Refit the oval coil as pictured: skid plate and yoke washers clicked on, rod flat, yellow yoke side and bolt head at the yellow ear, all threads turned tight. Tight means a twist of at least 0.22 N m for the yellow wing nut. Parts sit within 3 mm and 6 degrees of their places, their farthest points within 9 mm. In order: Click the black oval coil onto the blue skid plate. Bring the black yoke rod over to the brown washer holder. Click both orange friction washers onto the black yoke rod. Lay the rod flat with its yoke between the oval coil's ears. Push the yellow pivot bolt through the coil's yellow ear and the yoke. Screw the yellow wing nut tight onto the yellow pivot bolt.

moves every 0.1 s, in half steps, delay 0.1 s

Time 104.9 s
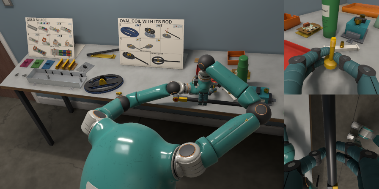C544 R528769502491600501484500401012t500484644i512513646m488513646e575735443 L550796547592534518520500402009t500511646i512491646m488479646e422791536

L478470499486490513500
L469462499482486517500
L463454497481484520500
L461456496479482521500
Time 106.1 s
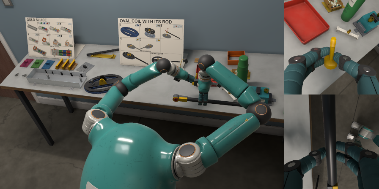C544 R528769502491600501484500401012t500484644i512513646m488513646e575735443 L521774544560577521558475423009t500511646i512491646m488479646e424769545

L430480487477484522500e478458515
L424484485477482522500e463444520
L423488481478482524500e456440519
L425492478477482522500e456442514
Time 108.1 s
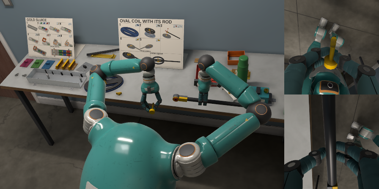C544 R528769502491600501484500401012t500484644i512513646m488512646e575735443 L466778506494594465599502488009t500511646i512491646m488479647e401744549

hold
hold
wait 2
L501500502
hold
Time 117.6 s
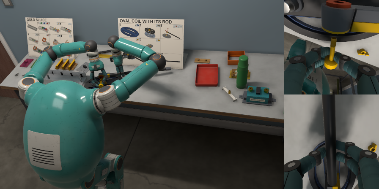C544 R418793602497600498509498400012t500484644i512513646m488513646e478746558 L388792582502594465600501508009t500511646i512491646m488480646e315752622

R499502498e500500500 L502512504
R500502500 L500512504
R501502502 L500512504e494498501
L500512504
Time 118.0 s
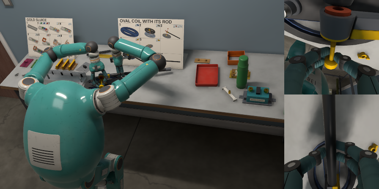C544 R418794602497600498509499400012t500484644i512513646m488513646e479746558 L388794583502593465600501509009t500511646i512491646m488480646e315753622

R499502498 L499508503
R499504498 L501506502
R501504502
R501510502 L500500500
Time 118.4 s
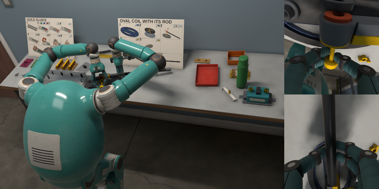C544 R418794602497600498509499400012t500484644i512513646m488513646e479746558 L388796584502594465600501509009t500511646i512491646m488480646e315753621

R499516498
R499520498
R500518500
R500512500
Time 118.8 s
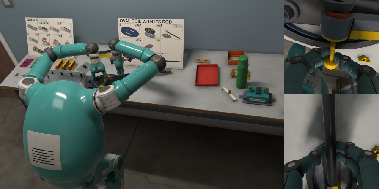C544 R418798602497600498509499400012t500484644i512513646m488513646e479748557 L388796584502594465600501509009t500511646i512491646m488480646e315753622

R500506500
R500502500
hold
hold
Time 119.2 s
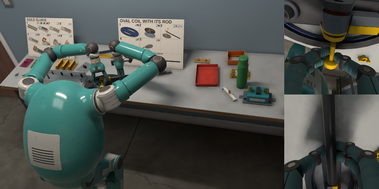C544 R418799602497600498509499400012t500484644i512513646m488513646e479749557 L388796584502594465600501509009t500511646i512491646m488480646e315753622

L499498503500502500500
R500498500 L498498505
L497498508
L497500508
R500498500 L499500507
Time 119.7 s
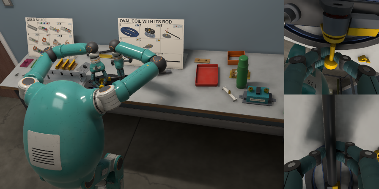C544 R418799602497600498509499400012t500484644i512513646m488513646e479749557 L388796585502594465600501508009t500511646i512491646m488480646e314753622

L501500506
L500500504
hold
hold
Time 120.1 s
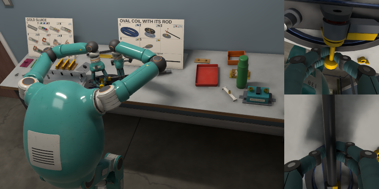C544 R418799602497600498509499400012t500484644i512513646m488513646e479749557 L388796586501594465600501508009t500511646i512491646m488480646e314753622

hold
L501500502
L501500506
L500500509
L499500512
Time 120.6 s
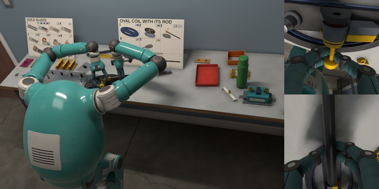C544 R418799602497600498509499400012t500484644i512513646m488513646e479749557 L388796587501594465600501508009t500511646i512491646m488480646e314753622

L499500512
L499500512
L500500509
L501500506
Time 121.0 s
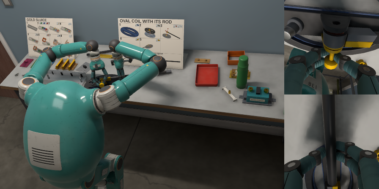C544 R418799602497600498509499400012t500484644i512513646m488513646e479749557 L388796590501593465600501508009t500511646i512491646m488480646e313753622

hold
L501498502
hold
L500500500
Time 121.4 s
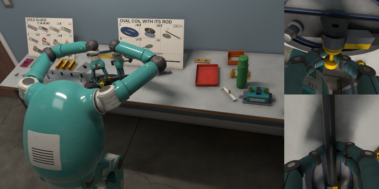C544 R418799602497600498509499400012t500484644i512513646m488513646e479749557 L388796590501593465600501508009t500511646i512491647m488480646e313753622

Lt500495498i500502499m500505498
Lt500498500i500501500m500502500
Lt500501500i500499500m500499500
Lt500502500i500498500m500498500
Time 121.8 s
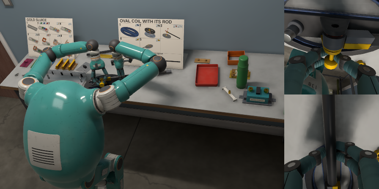C544 R418799602497600498509499400012t500484644i512513646m488513646e479749557 L388796590501594465600501508011t500512647i512490647m488479647e313753622

Lt500503500i500496500m500497500
Lt500504500i500495500m500496500
Lt500514499i500486500m500488500
Lt500515499i500485500m500488500
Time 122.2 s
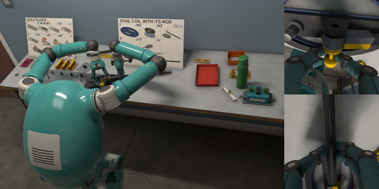C544 R418799602497600498509499400012t500484644i512513646m488513646e479749557 L388796590501594465600501508022t500518646i512484647m488474647e313753622

Lm500493500
Li500493500m500500499
Lm500504500
Lm500505500
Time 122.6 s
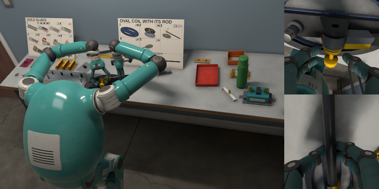C544 R418799602497600498509499400012t500484644i512513646m488513646e479749557 L388796590501594465600501508042t500529646i512472647m488468646e313753622

hold
hold
hold
L500500496504502500500
L500500491511502499500
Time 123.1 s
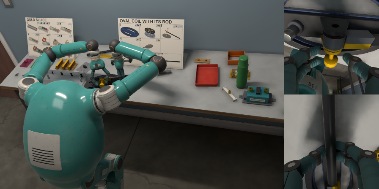C544 R418799602497600498509499400012t500484644i512513646m488513646e479749557 L388796590501594465600501508041t500530646i512472647m488472647e313753622

L500500482520502500500
L502498475529502500500
L502498471534502502500
L501500469534502502500
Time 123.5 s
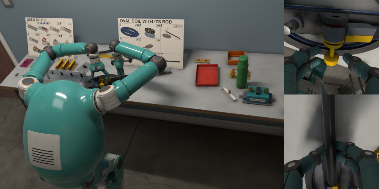C544 R418799602497600498509499400012t500484644i512513646m488513646e479749557 L388796586501598481600500506041t500530646i512472647m488472647e318748621

L501500469534504502500
L496502473533504500500
L481506483522502501500
L464510490
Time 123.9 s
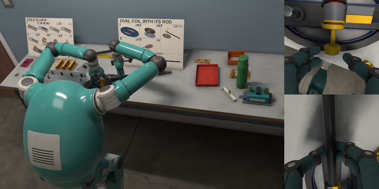C544 R418799602497600498509499400012t500484644i512513646m488513646e479749557 L387796581500600506600499504041t500530646i512472647m488472647e325742620

L464510499
L475508498
Ri500474487m500478490 L488504499
hold
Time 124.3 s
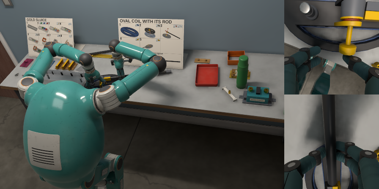C544 R418799602497600498509499400012t500484644i512513646m488513646e479749557 L381798580500600508600500504041t500530646i512472647m488472647e320743621

hold
R500498500 L500498504501498502500
L502498510
R500496500 L501496513500498500500
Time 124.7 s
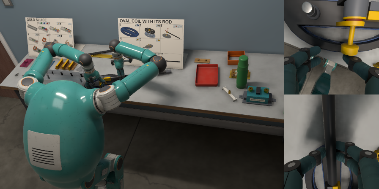C544 R418799602497600498509499400012t500484644i512513646m488513646e479749557 L381798581499600508600500505041t500530646i512472647m488472647e320743621

L500494513
L501492515
L501494515
L500496513
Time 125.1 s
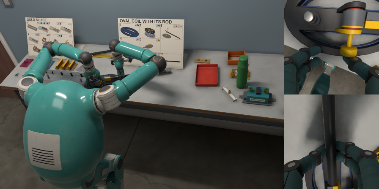C544 R418799602497600498509499400012t500484644i512513646m488513646e479748557 L381796584499600508600500505041t500530646i512472647m488472647e318742621

L500498513
L500500509
hold
hold
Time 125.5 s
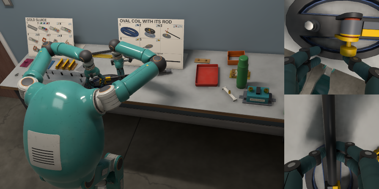C544 R418799602497600498509499400012t500484644i512513646m488513646e479748557 L381796586499600508600500505041t500529646i512472647m488472647e317742621

R500502500 L499500503
L498498505
L500498509
L499498512
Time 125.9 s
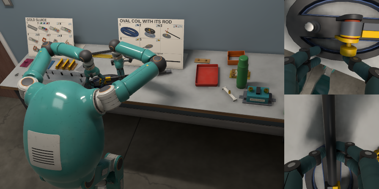C544 R418799602497600498509499400012t500484644i512513646m488513646e479749557 L381796587499600508600500505041t500529646i512472647m488472647e316742621

L498498510502502499500
L499498507
hold
hold
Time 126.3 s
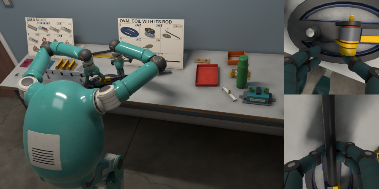C544 R418799602497600498509499400012t500484644i512513646m488513646e479749557 L381796589500600509600500504041t500529646i512472647m488472647e315742621

hold
R498500501t500515494i500486494m500489496 L499498494
Rt500499500i500499500m500499500 L501494488
R500500500t500499500i500501500m500501500 L502494486
Rt500498500i500503500m500503500 L500494487
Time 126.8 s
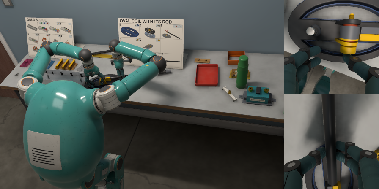C544 R418799602497600498509499400015t500482645i512514647m488514646e479749557 L381795587500600509600500504041t500530646i512472647m488472647e317741621

Rt500498500i500504500m500504500 L500496491
Rt500492500i500511500m500510500
Rt500489500i500512500m500512500
Rt500492500
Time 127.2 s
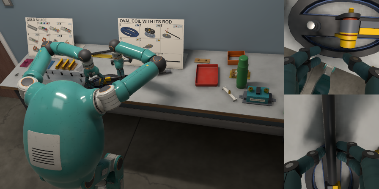C544 R418799602497600498509499400027t500477645i512521647m488520646e479749557 L381794586500600509600500504041t500530646i512472647m488472647e317741621

Rt500497500
hold
R500498500
R500492500 L500490500
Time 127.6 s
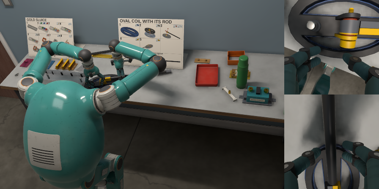C544 R418799602497600498509499400040t500471645i512528647m488528646e479749557 L381794586500600509600500504041t500529646i512472647m488472647e317741621

R500482500 L500478500
R500468500 L500460500499500498500
R500452500502500499500 L500446500502500495500
R500440500511500499500 L497438499505500487500
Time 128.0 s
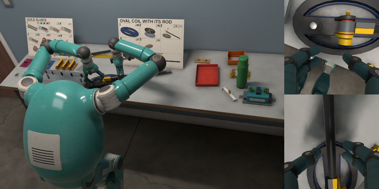C544 R418792602497600499509499400040t500471645i512528647m488528646e478745558 L381786586502600509600498505041t500529646i512472647m488472647e317737621

R499434498522500499500 L496432497509502476500
R500434496527502496500e514458478 L495436498511504471500e455464499
R500436496531502496500 L496442500511504471500
R498440496531500496500 L497458499507502477500
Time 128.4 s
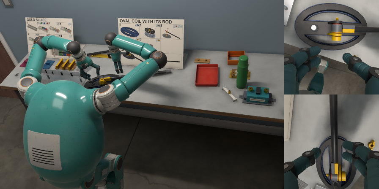C544 R418778602499598518509518402040t500471645i512528647m488528646e481737553 L380772586521596516598478502041t500530646i512472647m488472647e308729620

R499448498527500496500 L499474498506500484500
R502462499519500498500 L500488500503500492500
R502476499511500499500
R500490500504500500500 L500500500
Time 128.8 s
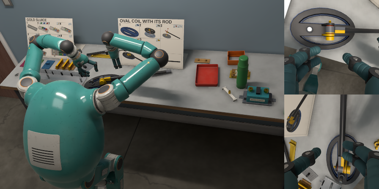C544 R418769602500594533509533406040t500471645i512528647m488528646e483733550 L381769586529594518596471501041t500530646i512472647m488472647e305728620

R500498500503500501500
hold
hold
hold
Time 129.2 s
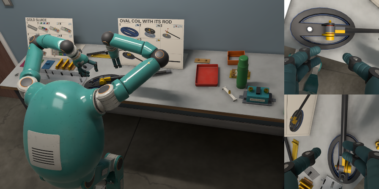C544 R418769602500594534509534406040t500471645i512528647m488528646e483733550 L381769586528594518596471501041t500530646i512472647m488472647e305728620

B499502496
B498505490
B496509483
B495513477
B493517470
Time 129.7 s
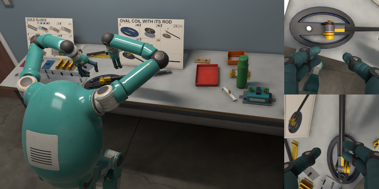C544 R419769599501594534506534406040t500471645i512528647m488528646e481733543 L381769584529594517596471497041t500530646i512472647m488472647e307728622

B492521463
B491524457
B490527452
R498500501 B490529447
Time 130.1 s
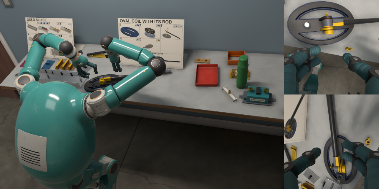C544 R420769590505594534495534406040t500471645i512528647m488528646e475733526 L380769580531594514595471486041t500530646i512472647m488472647e312728626

B489532442
B488534439
B487536436
B487537433
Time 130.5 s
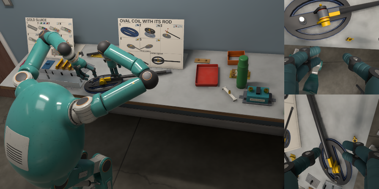C544 R420769577511594533478534409040t500471645i512528647m488528646e462733504 L379769574533594508591471469041t500530646i512472647m488472647e320728632

B487539431
B487540430
B486539430
B486539430
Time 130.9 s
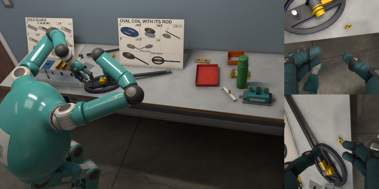C544 R417769562518594529459534415040t500471645i512528647m488528646e442733481 L376769568534594501582471451041t500530646i512472647m488472647e331728637

B487538431
B488537433
B488536435
B488535438
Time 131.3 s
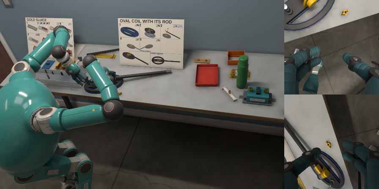C544 R411769548523594525443534426040t500471645i512528647m488528646e419733464 L372769562533594494570471435041t500530646i512472647m488472647e342728639

B488532442
B489529447
B490527452
B491524457
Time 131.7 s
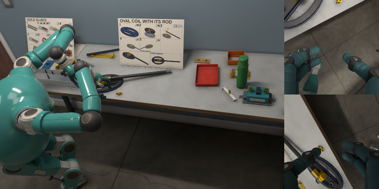C544 R403769537527594521431534437040t500471645i512528647m488528646e398733453 L368769558532594488558471424041t500530646i512472647m488472647e351728638

B492520463
B494517469
B495514476
B496510482
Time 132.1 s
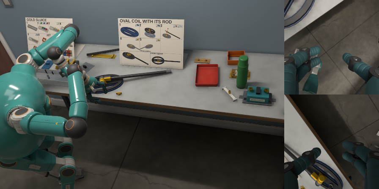C544 R398769532530594518424534444040t500471645i512528647m488528646e385733449 L365769555530594485550471418041t500530646i512472647m488472647e356728638

B497506489
hold
hold
hold
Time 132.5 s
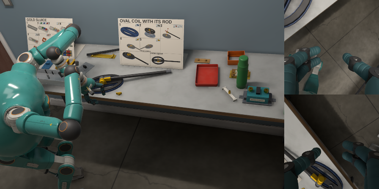C544 R396769530530594517423534446040t500471645i512528647m488528646e383733448 L364769555530594484547471417041t500530646i512472647m488472647e357728638

hold
hold
R503498501501496497500t500497500i500503499m500503500 L503502501498496501500t500496500i500504500m500504500
R507498501501490493500 L508504503498488501500t500492498i500506499m500506499
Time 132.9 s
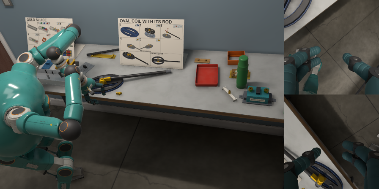C544 R397769530530594517423534446040t500471645i512528647m488528646e383733448 L364769555530594484548471417041t500529646i512472647m488472647e357728638

R512498503500482487500i500502500 L513506505496480502500t500497500i500503500m500503500
R518496505500474482500 L519508507493472503500t500491498i500507499m500507499
R520494506501470479500 L522510510491466504500t500484494i500514496m500513496
R522494505501470478500 L522512510493466503500t500502500i500499500m500499500
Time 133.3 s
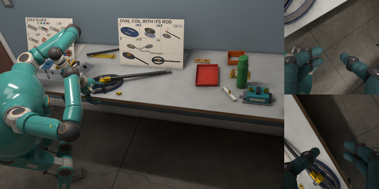C544 R400768531537590523437542435045t500468645i512531647m488531646e381735445 L367770556530594485562469428026t500521644i512478646m488478646e357730639

R522496505501470478500 L521512508493466503500t500507502i500495501
R522494505502470477500 L523512507493464503500
R522494505502470477500 L524512509491464504500m500497501
R522496505501470478500 L522510510491466504500
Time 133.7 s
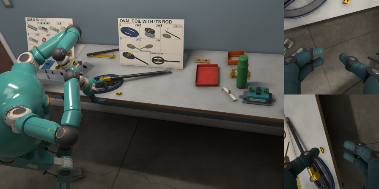C544 R405767533545583534461552424045t500468645i512531647m488531646e378737440 L372773558531594488579467449030t500524645i512477646m488477646e357732640

R522496505501470479500 L522510510493466503500
R522494505503470479500 L524512509493464503500
R522494505502470477500 L523512507493466503500
R520496504501470478500 L521510508493468503500
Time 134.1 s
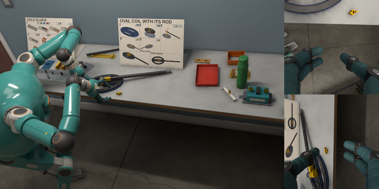C544 R410765535549574546488558419045t500468645i512531647m488531646e375739435 L377775560532594491591467473032t500525645i512476646m488476646e357734640

R512498503499478485500 L514506507495476503500
R507498501500488491500 L509504505496486500500
R503500505501490493500e489480492 L508504503497490499500e501502502
R501500506499490494500e482450491 L505504502498490501500
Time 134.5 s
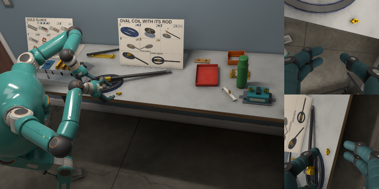C544 R412765536549569553506558419045t500468645i512531647m488531646e372738432 L380777562532594492594467489032t500525645i512476646m488476646e357734641

R503498501500492496500e475434490 L505502502498492501500
R504500503502494495500e473426495 L505502502498492501500
R504500503502492495500e473428499 L505504502498490501500
R504500500500492496500e474434501 L505504502496490502500
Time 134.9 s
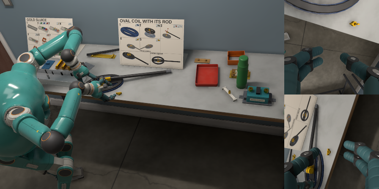C544 R413765537549566557514558420045t500468645i512531647m488531646e367723431 L381777562532594493595468497032t500525645i512476646m488476646e357735641

R504502498499492494500e474434506 L508504503496490502500
R502502499501490493500e474438510 L508504503498488501500
R501502502501490493500e477444513 L508502503498488501500
R502502499499490494500e483454515 L508502503496488502500
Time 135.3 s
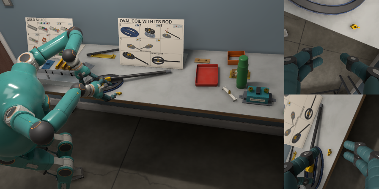C544 R413764537548563561522558422045t500468645i512531647m488531646e362710433 L383778563532595493595469505032t500525645i512476646m488476646e357736641

R502502499499490494500e486462513 L508502503496488502500
R501502502499486489500e486464513 L511506504496484502500
R500506504500478482500e491478509 L517510508495474503500
R496508506501472478500 L522512510493468503500
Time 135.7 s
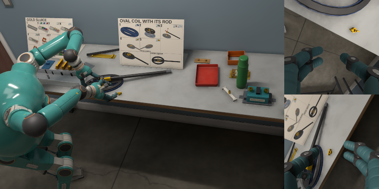C544 R413765537546560566535556425045t500468645i512531647m488531646e359703435 L385779563531595494594470517032t500525645i512476646m488476646e357736641

R494510507501470478500 L524510509491466504500
R489510505501470479500 L523512507491464504500
R485508505501468479500 L524510509493464503500
R482510504501468478500 L522510510493466503500e501502497
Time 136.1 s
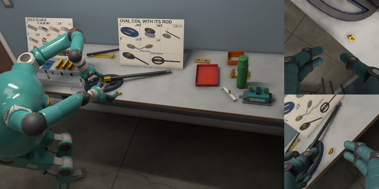C544 R411766539539552576559549436045t500468645i512531647m488531646e359704434 L390782565529596496587475543032t500525645i512476646m488476646e357739641

R478514506501470478500 L524512509493466503500e500500500
R477516507501470479500 L524512509493464503500
R475516507501470479500 L523510507491466504500
R474514506501470478500 L521510508491466504500
